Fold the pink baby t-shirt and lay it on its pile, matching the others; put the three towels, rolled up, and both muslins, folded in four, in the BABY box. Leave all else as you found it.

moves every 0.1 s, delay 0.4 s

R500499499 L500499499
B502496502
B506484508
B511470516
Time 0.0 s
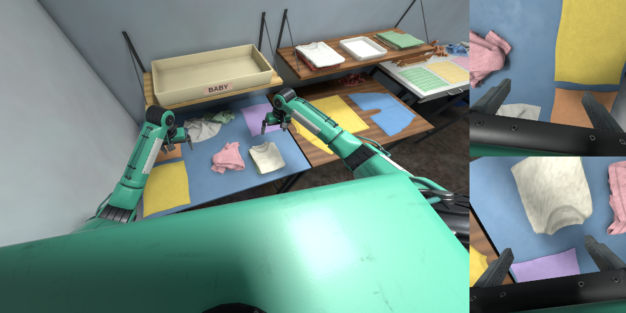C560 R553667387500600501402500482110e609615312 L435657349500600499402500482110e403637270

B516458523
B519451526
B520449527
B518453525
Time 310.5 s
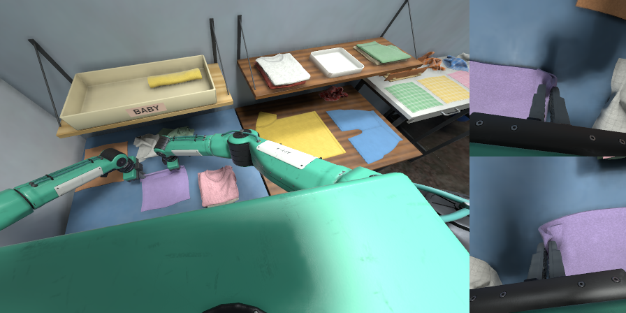C560 R423694347494600504527505404005e510604319 L380695332504600506472495596008e350591254

R502498498
hold
R503498498 L501498498
hold
L501499499
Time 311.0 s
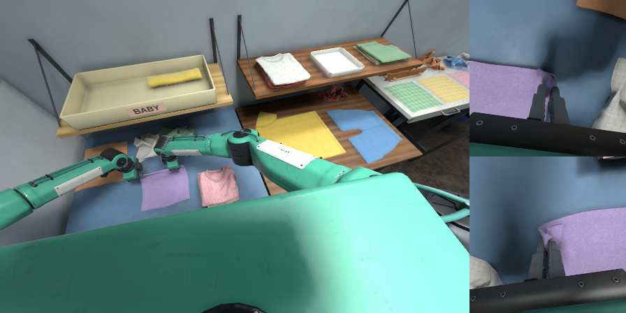C560 R423693347494600504527506404005e509604319 L380694332504600507472495596008e350591254

hold
R502497498501500501500 L501498497501500501500
R503495494505500501500 L502495493505500502500
R504495491508500502500 L503495491508500502500
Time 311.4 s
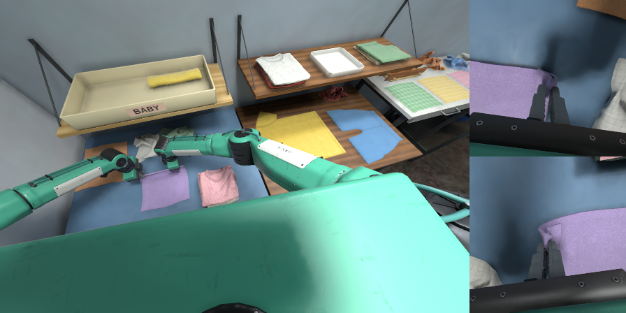C560 R423693346494600504527506404005e510604319 L380694332504600507472495596008e350591254

R504497489508500503500 L504497490509500502500
R504499491508501503500 L503499491509500503500
R504500492509501503500 L503500492509500503500
R504501492509500502500 L503501492509500503500
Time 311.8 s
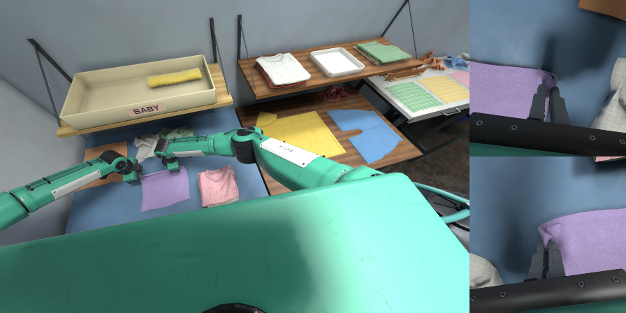C560 R424692345493599509527511404005e513604321 L381693330502599511472490596008e349590251

R503502492509500503500 L503502492509500503500
R503502492510500503500 L502502492510500503500
R504503492510500503500 L503503492510500503500
R504503493510500503500e499502498 L503503493510500503500
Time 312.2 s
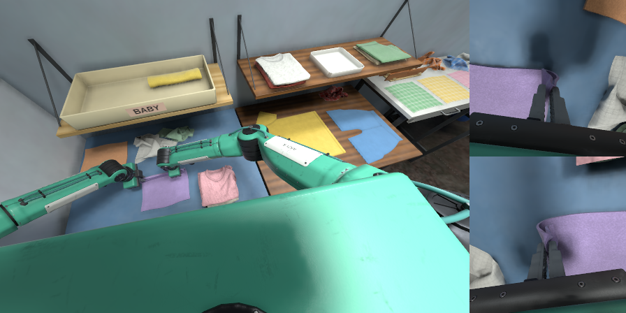C560 R425692341488597522526525407005e518604324 L382694327498597525473476593008e347589245

R503504494509500503500 L503503494510500503500
R502503494509500502500 L502503494509500503500
R503503495509501502500 L502503494509500503500
R503502496507501502500 L502502495507500502500
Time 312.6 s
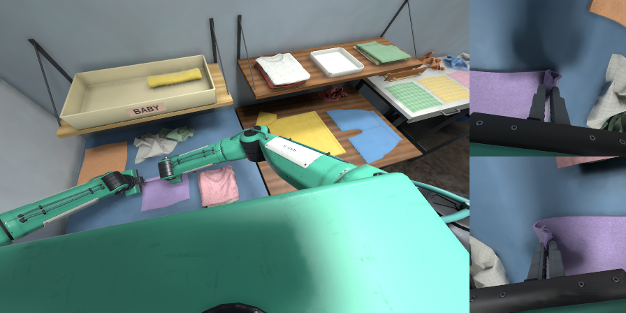C560 R426694338484592536524539411005e520606324 L383695324494592539474461588008e346590239

R502500498504500501500
hold
L500499500
hold
